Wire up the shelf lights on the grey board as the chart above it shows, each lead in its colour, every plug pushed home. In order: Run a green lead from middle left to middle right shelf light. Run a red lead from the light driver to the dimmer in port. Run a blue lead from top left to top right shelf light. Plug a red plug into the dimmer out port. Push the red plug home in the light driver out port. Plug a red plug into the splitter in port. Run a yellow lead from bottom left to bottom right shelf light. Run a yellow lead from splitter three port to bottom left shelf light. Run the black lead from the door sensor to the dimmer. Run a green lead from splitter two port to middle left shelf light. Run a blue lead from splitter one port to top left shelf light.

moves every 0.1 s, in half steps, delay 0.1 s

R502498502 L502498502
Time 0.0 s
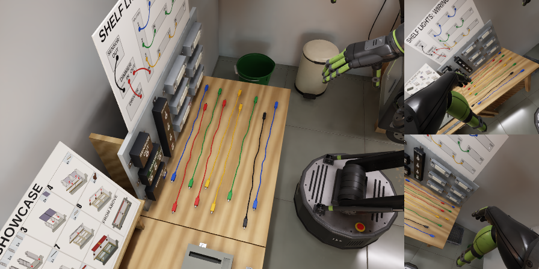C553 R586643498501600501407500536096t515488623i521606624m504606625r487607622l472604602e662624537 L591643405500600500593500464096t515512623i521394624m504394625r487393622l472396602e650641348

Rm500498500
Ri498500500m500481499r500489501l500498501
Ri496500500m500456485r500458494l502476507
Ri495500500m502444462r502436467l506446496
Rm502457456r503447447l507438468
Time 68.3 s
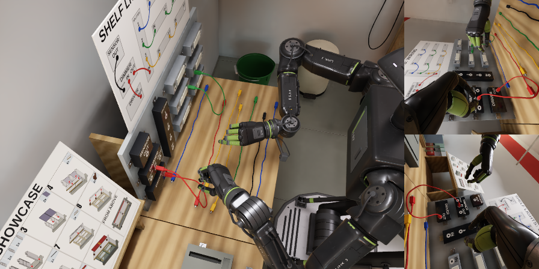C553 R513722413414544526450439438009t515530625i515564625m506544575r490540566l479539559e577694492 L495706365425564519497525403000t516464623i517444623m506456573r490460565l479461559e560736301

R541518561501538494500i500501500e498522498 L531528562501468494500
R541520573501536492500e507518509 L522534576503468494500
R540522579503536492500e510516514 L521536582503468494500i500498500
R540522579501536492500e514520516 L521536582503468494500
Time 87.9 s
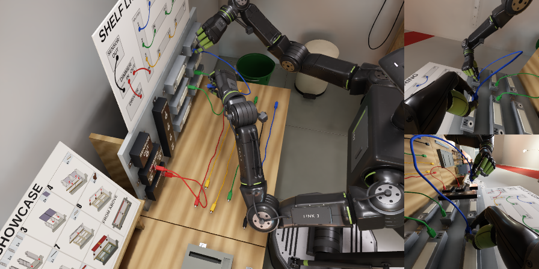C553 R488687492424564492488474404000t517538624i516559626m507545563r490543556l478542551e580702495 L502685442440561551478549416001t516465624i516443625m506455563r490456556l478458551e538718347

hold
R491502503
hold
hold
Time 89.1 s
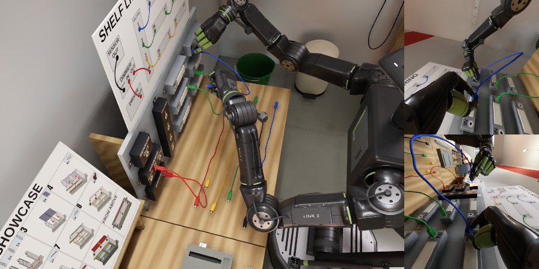C553 R488687492424564492488474404000t517538624i516559626m507545563r490543556l478542551e580702495 L502685442440561551478549416001t516465624i516443625m506455563r490456556l478458551e538718347

R498500500
R500500498
R505500497t501525489i505474488
Rt501510497i502489497
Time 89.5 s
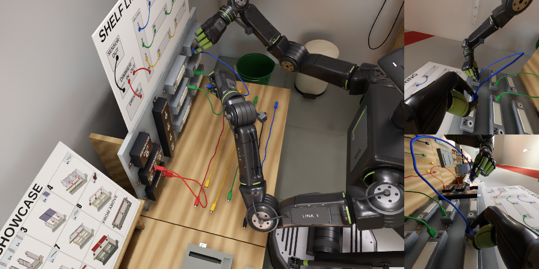C553 R489687492424564493487474404000t516538624i516559626m507545563r490543556l478542551e580703496 L501685442440561551478549416001t515465624i516443625m506455563r490456556l478458551e537718347

Rt501499500i500501500
Rt501497500i500503500
Rt501496500i500505500
Rt500489500i499509499m500501503r500499502l500499501
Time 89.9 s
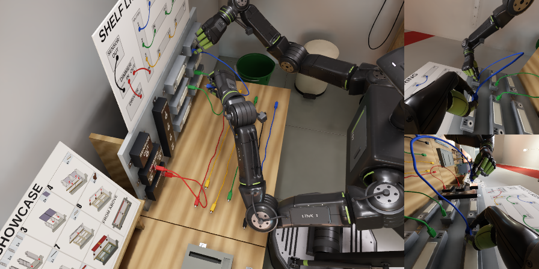C553 R489687492424564493487474404004t517535624i516562626m507545563r490543556l478542551e580704496 L501685442440561551478549416001t515465624i516443625m506455563r490456556l478458551e537718347

Rt499491500m500498507r500498506l501498505
Ri499503500m500499505r500498504l500498504
Rm499499507r500499507l501498506
Ri500498500m499500505r500499505
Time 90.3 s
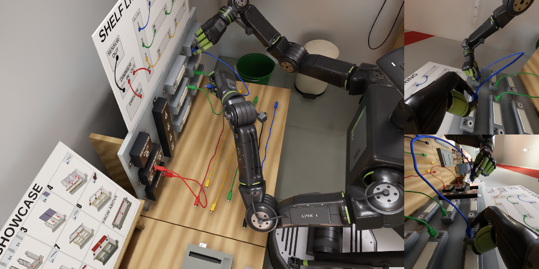C553 R489687492424564493487474404015t516526624i515569626m507544569r490541561l478540555e580704496 L502685442440561551478549416001t515465624i516443625m506455563r490456556l478458551e537718347

R503496496t499500500m499500505r500499505l501500504
R509492497m500500502r500500502l500500502
R515488496m500500502r500500501
R527482496m500500501 L502498500
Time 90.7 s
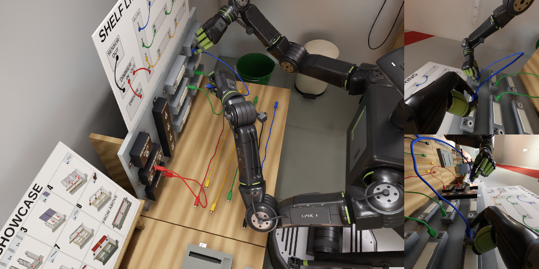C553 R490686492424564493487474404015t515526624i515568625m506543573r490540566l478539559e581704496 L502685442440561551478549416001t515465624i516443625m506455563r490456556l478458551e538718347

R539478496500502500500t499504500i500495500 L501498506
R556480507496506499500t500506499i501494499 L496500526e497484508
R568488519490512498500t500503500i500497500 L488504547502502500500e492470509
R576498534488520500500t501509498i501491498m500500499r500500499 L481506570e494464527
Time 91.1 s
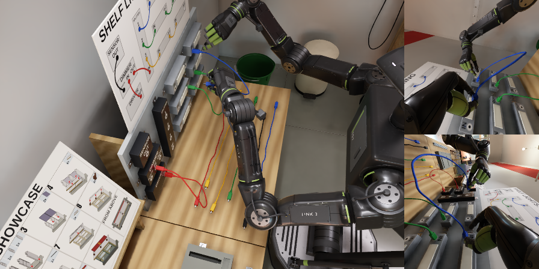C553 R501683494424564495482471406008t515530624i516563625m506543574r490540566l478539559e586710501 L500685448440561552477549416001t515465624i516443625m506455563r490456556l478458551e537714348

R576504543488524498500t500500501i500500501m500500501r500500501 L476508587502502500500t502482494i503517494e501470557
R566500541490522498500t501508498i501491498m500500499r500500499 L473504583t503479492i504520492e506472566
R552498533494516499500t499497501i499504501m500500501r500500501 L473504565t503476490i504523490
R530498517496508499500 L476500537500500500500t504474489i504527487
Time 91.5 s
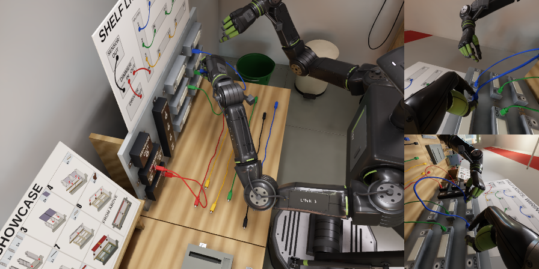C553 R516684504424565503467465412000t516535623i516558624m506543574r490540566l478539559e596719507 L494687466441561553477550416000t514464623i522443626m506455563r490456556l478458551e537708361

R512498502498504500500t499495501 L481498515t506472487i500529484
L491498503t509473488i503529485
Ri500501500 L500498500502500500500t508480492i503521491m500500499
Lt508486495i502513495
